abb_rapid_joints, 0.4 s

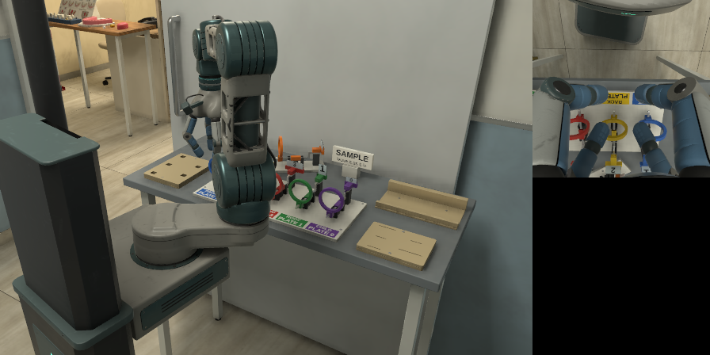R joints 45 -104 -14 120 -2 74 5, 304 104 190, -2 -1 -100, 56 83 -1, 50, tips 0 -34 157, 35 0 158, 0 34 157, -35 0 157. Torso joints 573. Base. Camera -460 -725 682, 68 58 -45, 65 -76 1
MoveAbsJ [44.6,-103.7,-13.7,120.0,-1.9,74.5,5.4], vmax, fine, tool0;
g_MoveTo 49.6;
Set_thumb [0.0,-34.1,157.0];
Set_index [34.7,0.0,157.5];
Set_middle [0.0,34.5,157.4];
Set_ring [-34.5,0.0,157.2];
Set_torso [572.8];
Set_base [0.0,0.0,0.0];

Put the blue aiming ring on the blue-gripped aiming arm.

Stop;
